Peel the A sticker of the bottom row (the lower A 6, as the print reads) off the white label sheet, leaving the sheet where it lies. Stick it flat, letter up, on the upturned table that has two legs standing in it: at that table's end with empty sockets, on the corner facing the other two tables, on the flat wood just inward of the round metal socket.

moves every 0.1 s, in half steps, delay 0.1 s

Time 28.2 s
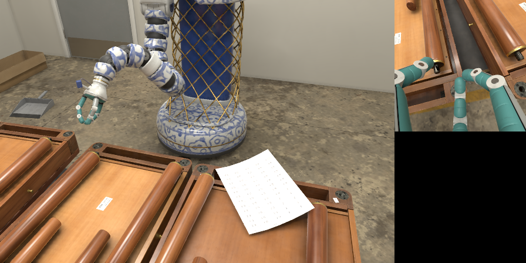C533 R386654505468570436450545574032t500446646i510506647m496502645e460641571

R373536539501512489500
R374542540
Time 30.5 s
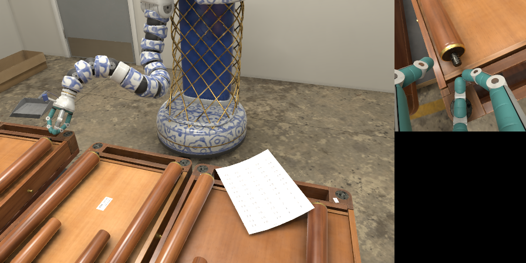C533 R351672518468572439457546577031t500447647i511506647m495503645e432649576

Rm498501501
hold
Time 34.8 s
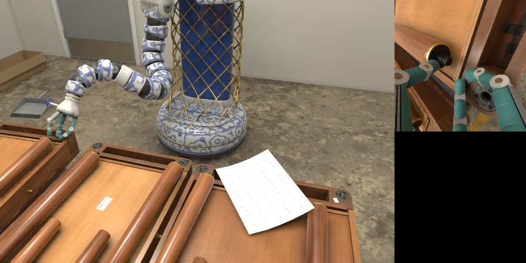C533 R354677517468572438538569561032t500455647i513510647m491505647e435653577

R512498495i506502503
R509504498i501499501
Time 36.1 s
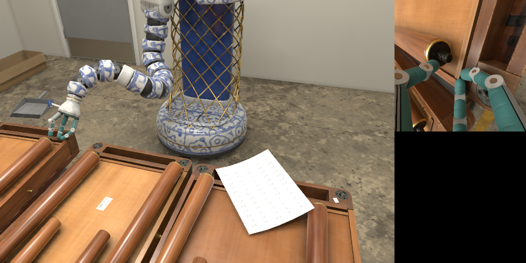C533 R356677516468572439543569558028t500455647i510503647m491505647e437652577

R489458517505490509500
R489468515
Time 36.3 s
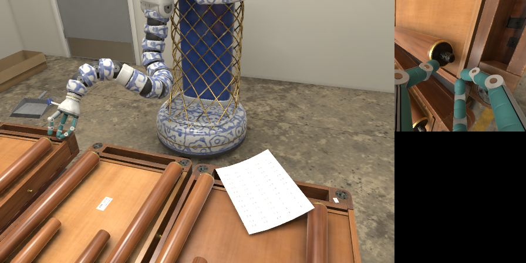C533 R355675517468572439541569559028t500455647i510503646m491505647e436651576

R495482509502496506500
hold
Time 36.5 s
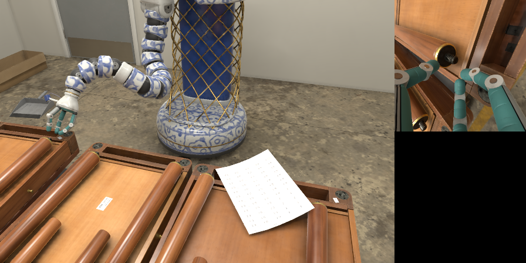C533 R354672518468572439537569562028t500455647i510503646m491505647e434650576

R501498502
hold
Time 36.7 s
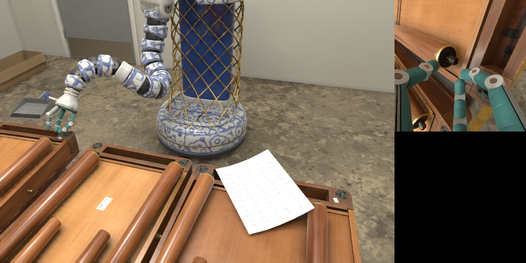C533 R354672519467572439537570562028t500455647i510503646m491505647e434650576

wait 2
R501466502501498502500t500508500i521514500m479512500
R501434502504494502500t500496500i532521500m467519500e492444478
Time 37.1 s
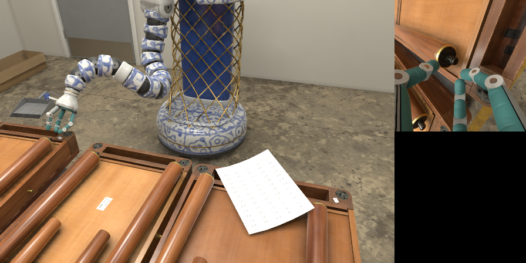C533 R354672519467572439536569562028t500455647i510503646m491505647e434650576

R503408503507492505500t500482500i540525500m462523500e488428471
R502398506507490505500t500468500i539524499m460524499e490412469
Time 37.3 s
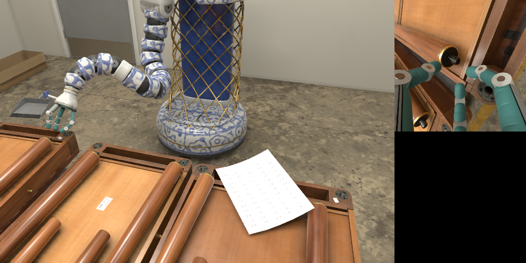C533 R354668519468572439536569563048t500459647i524513647m477513647e434647575

R503400510508490506500t500467500i530518500m469518500e493410470
R505400512507490505500i523513499m476514499
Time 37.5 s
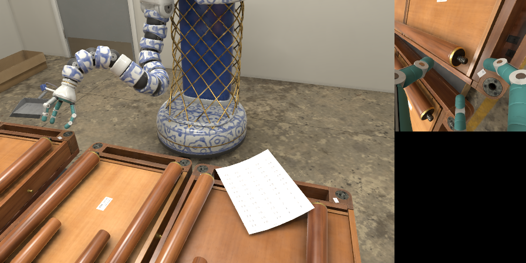C533 R354660519468573439533568565097t500441647i548528648m453527648e433640572

R504400515508492506500
R507402518507492505500t500496499
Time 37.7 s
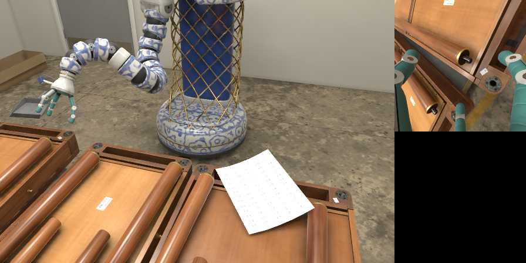C533 R354652520469574440530568567138t500421647i565538648m435538648e433632570

R508402522508492506500
R509408524507490505500e512396493
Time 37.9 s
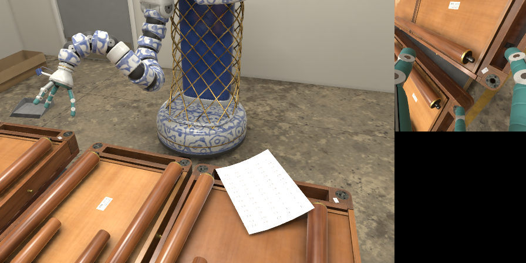C533 R354644521469574441527567569142t500419647i571541647m429541647e431627568

R510432518e516416500
Re510450502
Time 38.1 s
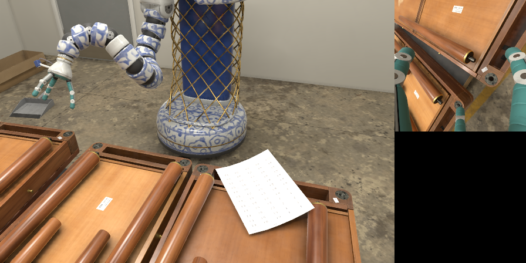C533 R355636523469575442524566571142t500417646i571541647m429541647e432619566

R502486506t500501501
R501494502
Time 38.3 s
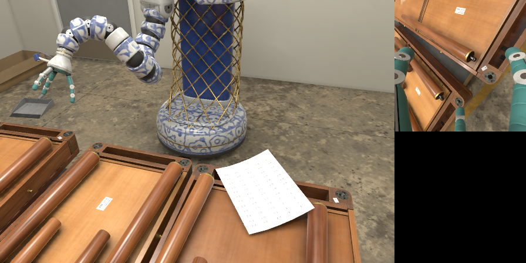C533 R356632524470575442523565572142t500417646i571541647m429541647e433613567

hold
hold
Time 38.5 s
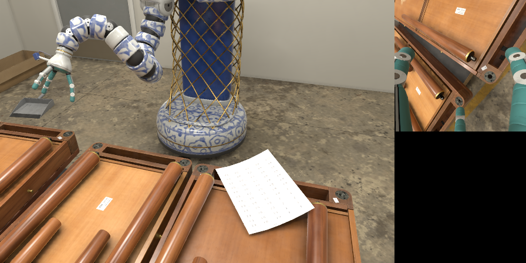C533 R356632525470575442523565572142t500418647i571541647m429541647e433612567

hold
hold
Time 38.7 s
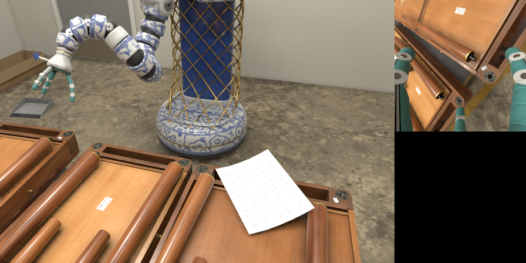C533 R356632525470576442523565573142t500418647i571541647m429541647e433612567

hold
hold
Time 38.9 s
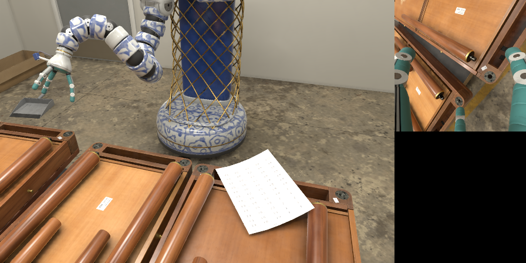C533 R356632525470576442523565573142t500418647i571541647m429541647e433612567

hold
hold
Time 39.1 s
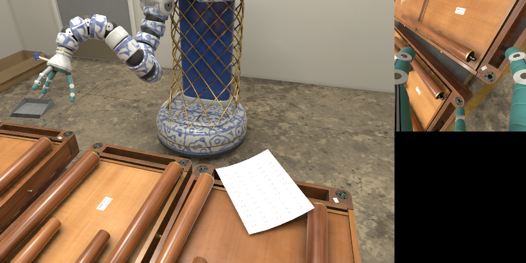C533 R356632525470576442523565573142t500418647i571541647m429541647e433612567

hold
hold
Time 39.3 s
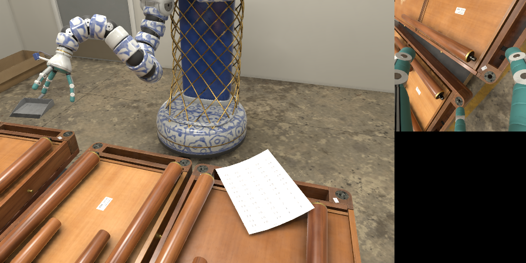C533 R356632525470576442523565573142t500418647i571541647m429541647e433612567

done
